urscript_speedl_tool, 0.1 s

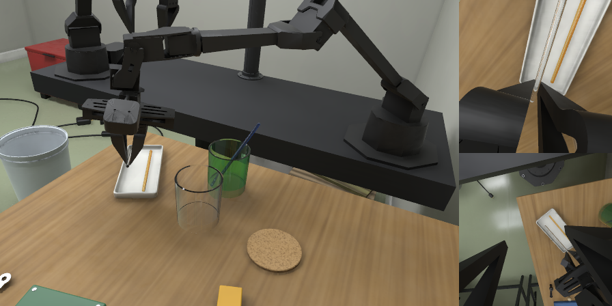R -161 165 723, -6 100 -1, 93 6 -36, 66. L -165 350 532, -11 99 -7, 99 11 9, 5. Camera 420, 3 52 85, 100 -6 0

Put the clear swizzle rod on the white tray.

speedl(in_tool([0.000, 0.000, 0.000, 0.00, 0.00, 0.00]), a=5) # right
rq_move(0) # right
speedl(in_tool([0.002, 0.017, 0.050, -0.05, -0.05, 0.01]), a=5) # left
rq_move(255) # left
